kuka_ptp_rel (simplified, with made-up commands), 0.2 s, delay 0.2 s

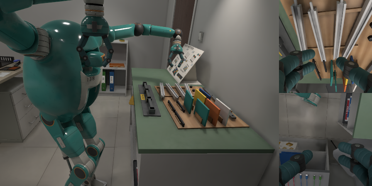R joints 108 84 -60 128 125 -101 44, 298 -220 335, 0 -1 -100, 87 50 0, 39, tips 0 -29 146, 12 28 147, -12 28 147. L joints 79 86 -75 57 -49 85 3, 499 507 192, 13 -45 -88, 96 29 0, 32, tips 0 25 146, 12 -24 147, -12 -24 147. Torso joints 479. Base. Camera 626 -733 482, -27 87 -40, 94 32 6

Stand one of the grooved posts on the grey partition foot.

R: PTP_REL {A1 -0.05, A2 0.41, A3 0.12, A4 0.27, A5 0.14, A6 0.07, A7 -0.11}
L: PTP_REL {A1 0.02, A2 0.44, A3 0.03, A4 0.84, A5 -0.01, A6 -0.26, A7 0.36}
L: GRIP(32.7)
SET_base({forward 21.4, left 9.5, turn_left -1.56})
